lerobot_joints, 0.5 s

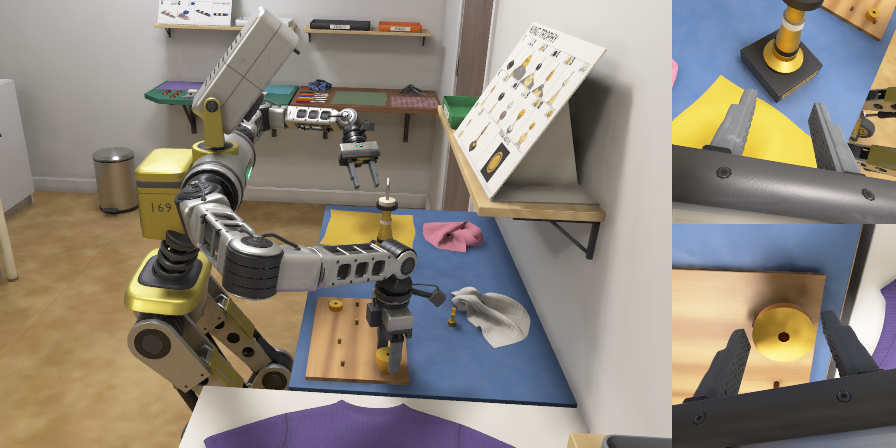R joints 102 68 -113 106 -89 78 25, 413 -338 44, -1 0 -100, 20 -98 0, 64. L joints 79 88 -75 111 -48 63 -59, 400 274 174, 23 -73 -64, -96 -29 0, 47. Torso joints 319. Base. Camera 284 -1310 751, 2 91 -41, 100 -1 2
{"right_j1.pos": 102.3, "right_j2.pos": 68.0, "right_j3.pos": -112.8, "right_j4.pos": 106.1, "right_j5.pos": -88.6, "right_j6.pos": 78.0, "right_j7.pos": 25.2, "right_grip.pos": 58, "left_j1.pos": 78.6, "left_j2.pos": 88.0, "left_j3.pos": -75.3, "left_j4.pos": 110.9, "left_j5.pos": -48.0, "left_j6.pos": 62.9, "left_j7.pos": -59.3, "left_grip.pos": 43, "t1.pos": 319.4, "forward.pos": 0.0, "left.pos": 0.0, "turn_left.pos": 0.0}

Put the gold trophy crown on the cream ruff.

{"right_j1.pos": 102.1, "right_j2.pos": 68.0, "right_j3.pos": -112.9, "right_j4.pos": 106.1, "right_j5.pos": -88.7, "right_j6.pos": 77.7, "right_j7.pos": 25.3, "right_grip.pos": 52, "left_j1.pos": 78.6, "left_j2.pos": 88.0, "left_j3.pos": -75.3, "left_j4.pos": 110.9, "left_j5.pos": -48.0, "left_j6.pos": 62.9, "left_j7.pos": -59.3, "left_grip.pos": 43, "t1.pos": 319.4, "forward.pos": 0.0, "left.pos": 0.0, "turn_left.pos": 0.0}
